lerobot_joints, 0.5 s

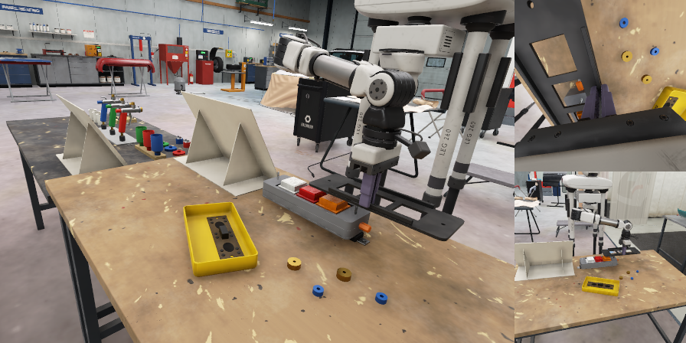R joints 31 102 -95 112 -81 80 -12, 662 192 140, 1 1 -100, 100 2 1, 6. Torso joints 682. Base. Camera 1222 463 407, -63 -69 -36, -75 65 6
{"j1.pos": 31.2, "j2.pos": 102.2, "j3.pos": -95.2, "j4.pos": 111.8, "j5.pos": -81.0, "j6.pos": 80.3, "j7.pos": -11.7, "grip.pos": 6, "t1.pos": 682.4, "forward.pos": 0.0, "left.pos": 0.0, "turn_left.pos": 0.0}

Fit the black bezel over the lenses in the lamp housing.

{"j1.pos": 50.9, "j2.pos": 102.6, "j3.pos": -94.3, "j4.pos": 119.6, "j5.pos": -81.1, "j6.pos": 79.9, "j7.pos": -23.5, "grip.pos": 0, "t1.pos": 682.5, "forward.pos": 0.0, "left.pos": -0.1, "turn_left.pos": 0.0}
